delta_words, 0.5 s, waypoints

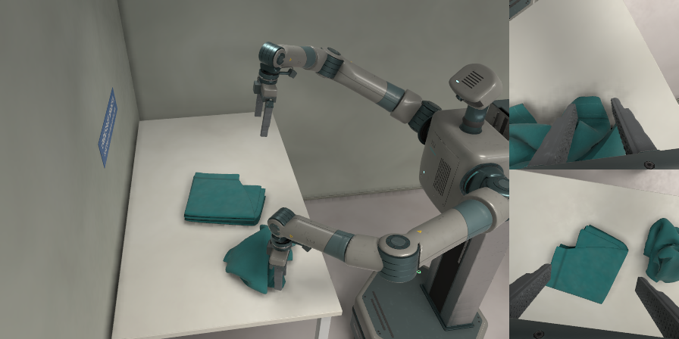R 18 828 1374, -14 99 -2, 14 0 -99, 128. L 78 1167 943, 0 100 0, -27 0 -96, 52. Base. Camera 2007, 0 60 80, 100 1 0

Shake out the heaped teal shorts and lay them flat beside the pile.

R right 1 up 1 L down 30 tipaway 0
